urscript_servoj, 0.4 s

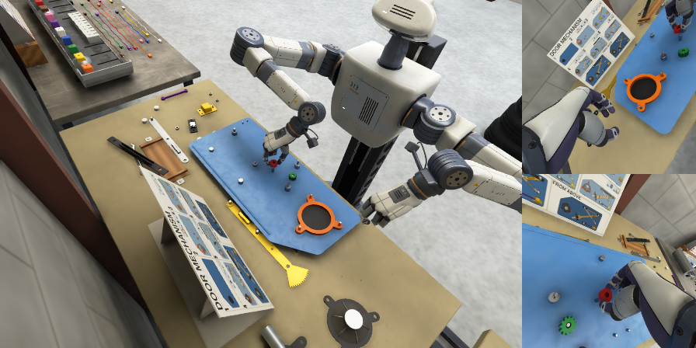R joints 107 22 -104 122 70 -99 129, 459 -65 81, 0 1 -100, 86 -51 0, 12, tips 15 27 124, 15 64 125, 7 45 63, -10 43 56, -22 41 51. L joints 73 87 -53 132 90 -71 21, 419 300 164, 0 0 -100, -91 42 0, 27, tips 15 -26 124, 24 -67 126, 6 -67 125, -10 -40 66, -21 -39 59. Torso joints 615. Base. Camera 946 403 826, -43 -47 -77, -78 62 6
servoj([1.8647, 0.3909, -1.8196, 2.1362, 1.2300, -1.7195, 2.2566]) # right
rq_move(222) # right
set_thumb([0.015, 0.027, 0.124]) # right
set_index([0.015, 0.064, 0.125]) # right
set_middle([0.007, 0.045, 0.063]) # right
set_ring([-0.010, 0.043, 0.056]) # right
set_little([-0.022, 0.041, 0.051]) # right
servoj([1.2759, 1.5255, -0.9184, 2.2954, 1.5783, -1.2412, 0.3667]) # left
rq_move(184) # left
set_thumb([0.015, -0.026, 0.124]) # left
set_index([0.024, -0.067, 0.126]) # left
set_middle([0.006, -0.067, 0.125]) # left
set_ring([-0.010, -0.040, 0.066]) # left
set_little([-0.021, -0.039, 0.059]) # left
set_torso([0.615])
set_base([0.000, 0.000, 0.0000])

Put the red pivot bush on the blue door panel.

servoj([1.8477, 0.3908, -1.8329, 2.1373, 1.2065, -1.7125, 2.2652]) # right
rq_move(255) # right
set_thumb([0.017, 0.041, 0.120]) # right
set_index([0.017, 0.052, 0.121]) # right
set_ring([-0.011, 0.043, 0.056]) # right
set_little([-0.021, 0.041, 0.052]) # right
rq_move(185) # left
set_index([0.024, -0.067, 0.125]) # left
set_base([0.000, 0.000, 0.0001])
